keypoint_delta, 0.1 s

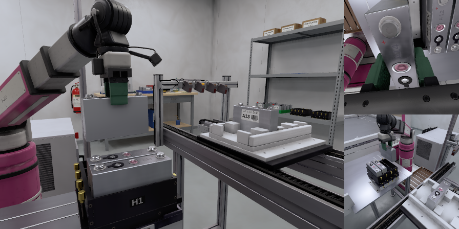R -134 44 488, 2 100 0, 49 -1 -87, 40. Camera 1071, 0 16 99, 100 0 0

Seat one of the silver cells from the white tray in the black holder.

R495524497503501491493501508
